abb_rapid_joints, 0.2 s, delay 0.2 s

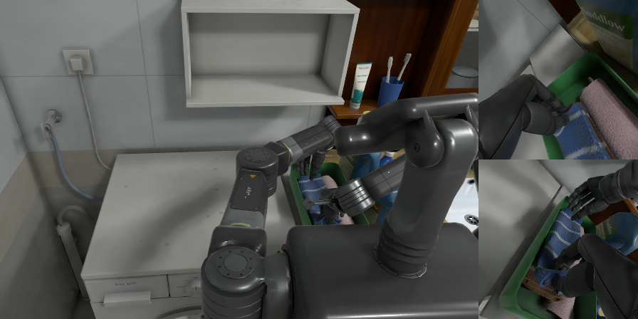R joints 111 21 -122 126 49 -77 113, 417 -65 66, 7 -10 -99, 100 3 7, 6, tips 8 33 125, 22 52 126, 4 56 126, -13 49 122, -28 49 109. L joints 87 -8 -88 44 58 -75 55, 622 -63 70, -14 10 -98, -99 -2 14, 0, tips 18 -36 125, 22 -51 126, 4 -46 125, -13 -47 122, -28 -49 109. Torso joints 291. Base. Camera -301 249 786, 81 -7 -58, -6 -100 3
T_ROB_R: MoveAbsJ [111.0,20.6,-122.5,125.6,49.0,-76.6,113.0], vmax, fine, tool0;
T_ROB_R: g_MoveTo 6.1;
T_ROB_R: Set_thumb [8.4,32.8,124.9];
T_ROB_R: Set_index [21.8,52.3,125.7];
T_ROB_R: Set_middle [4.4,55.6,126.3];
T_ROB_R: Set_ring [-13.0,49.1,122.5];
T_ROB_R: Set_little [-27.9,48.6,109.3];
T_ROB_L: MoveAbsJ [87.3,-8.1,-88.3,43.9,57.7,-75.3,54.9], vmax, fine, tool0;
T_ROB_L: g_MoveTo 0.0;
T_ROB_L: Set_thumb [17.8,-35.7,125.3];
T_ROB_L: Set_index [21.5,-51.4,126.0];
T_ROB_L: Set_middle [4.5,-46.2,125.3];
T_ROB_L: Set_ring [-12.5,-47.4,121.9];
T_ROB_L: Set_little [-27.7,-48.9,109.3];
Set_torso [290.6];
Set_base [0.0,0.0,0.0];

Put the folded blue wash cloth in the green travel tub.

T_ROB_R: MoveAbsJ [109.7,20.1,-123.2,125.6,46.9,-77.3,114.3], vmax, fine, tool0;
T_ROB_R: g_MoveTo 0.0;
T_ROB_R: Set_thumb [17.0,55.7,117.6];
T_ROB_R: Set_index [20.5,42.5,121.3];
T_ROB_R: Set_middle [4.6,47.5,122.6];
T_ROB_R: Set_ring [-12.7,47.3,121.8];
T_ROB_R: Set_little [-27.8,48.6,109.3];
T_ROB_L: MoveAbsJ [86.4,-8.4,-88.2,42.8,57.6,-74.4,54.4], vmax, fine, tool0;
T_ROB_L: Set_thumb [17.1,-57.0,117.6];
T_ROB_L: Set_index [20.2,-40.9,122.1];
T_ROB_L: Set_middle [4.9,-42.0,123.3];
T_ROB_L: Set_ring [-12.5,-48.0,121.9];
T_ROB_L: Set_little [-27.8,-48.9,109.3];
Set_base [0.1,-0.1,0.0];
